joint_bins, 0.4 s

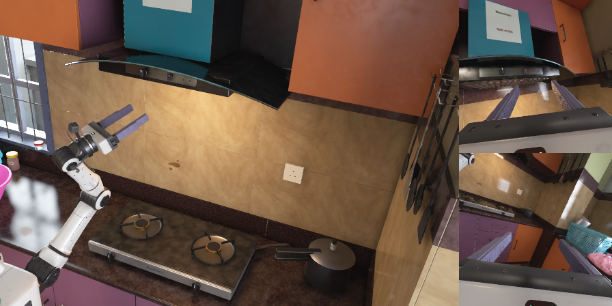R joints 18 45 31 94 -61 90 -60, 462 -346 1062, 46 89 -7, 88 -44 21, 128. L joints 162 50 -84 90 -164 99 25, 268 503 1634, 43 81 39, 88 -47 0, 86. Torso joints 266. Camera 938 -543 2130, -28 85 -45, 93 35 9

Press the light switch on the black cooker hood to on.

128 128 128 128 128 128 128 255 128 129 128 136 128 135 129 255 128
